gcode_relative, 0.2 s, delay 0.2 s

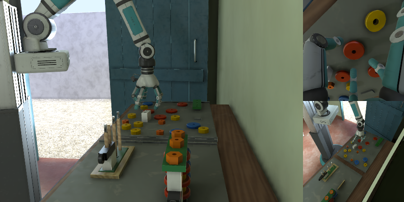R 514 -75 50, 0 0 -100, 93 -37 0, 78, tips 0 -47 147, 113 -37 129, 28 38 146, -28 38 146, -113 -37 129. Base. Camera 213 -1340 358, 24 95 -22, 97 -25 -3

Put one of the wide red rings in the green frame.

G91 G1 X0.9 Y0.5 Z-13.5 A0.0 B0.0 C0.0 S63.3
M100 (thumb) 0.0 7.3 0.0
M100 (middle) -4.1 -5.7 0.0
M100 (ring) 4.1 -5.7 0.0
